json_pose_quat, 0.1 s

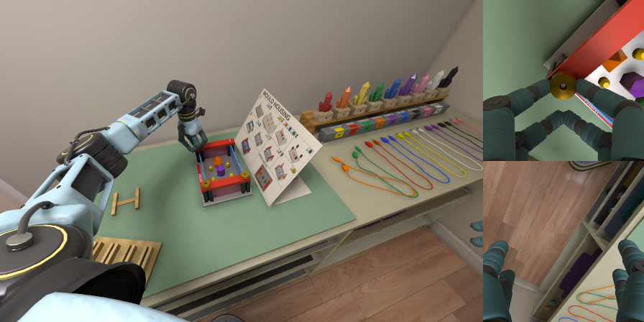R 431 -339 274, 0 0 -100, 24 97 0, 112, tips 19 -66 131, 19 66 131, -19 66 131, -19 -66 131. L 547 455 115, 0 0 -100, -2 -100 0, 21, tips 19 18 130, 19 -19 130, -19 -5 126, -19 5 126. Base. Head 27 45. Camera 127 37 602, 63 32 -71, 45 -89 0
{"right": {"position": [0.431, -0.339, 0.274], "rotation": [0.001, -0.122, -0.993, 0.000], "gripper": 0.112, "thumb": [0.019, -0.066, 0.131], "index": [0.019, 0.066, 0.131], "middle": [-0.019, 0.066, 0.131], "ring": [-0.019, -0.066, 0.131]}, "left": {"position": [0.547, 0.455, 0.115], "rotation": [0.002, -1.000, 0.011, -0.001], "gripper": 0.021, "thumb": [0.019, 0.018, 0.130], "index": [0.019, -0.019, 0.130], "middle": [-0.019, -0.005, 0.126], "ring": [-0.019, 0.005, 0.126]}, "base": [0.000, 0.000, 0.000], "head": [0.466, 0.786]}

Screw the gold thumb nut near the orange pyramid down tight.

{"right": {"rotation": [0.002, -0.122, -0.993, -0.001]}, "left": {"position": [0.548, 0.460, 0.115], "rotation": [0.002, -0.988, 0.154, -0.001], "gripper": 0.006, "thumb": [0.019, -0.008, 0.118], "index": [0.020, 0.019, 0.108], "middle": [-0.019, 0.018, 0.110], "ring": [-0.019, -0.019, 0.110]}}
